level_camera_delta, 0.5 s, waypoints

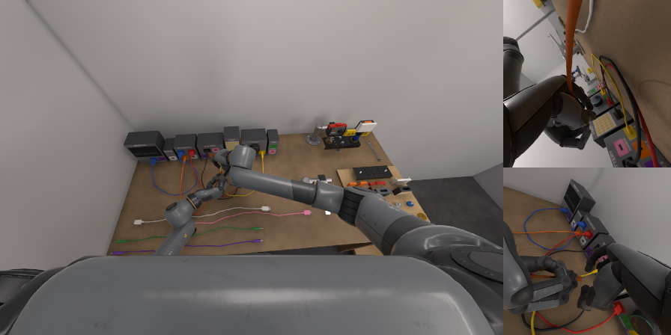R -123 628 381, -6 100 2, -69 -6 72, 16, tips 17 23 108, 26 66 109, 6 44 67, -13 42 60. L -141 644 353, 13 12 98, -99 -1 13, 0, tips 21 -39 123, 24 -55 121, 6 -50 120, -12 -33 68. Base. Head 0 58. Camera 1548, 0 85 53, 100 0 0

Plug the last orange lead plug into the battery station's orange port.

R518443550500466499503t501499500i500504500m500500507r500499506 L494503509499495505500t502476489i499515492m500502499r500500500 B500500500
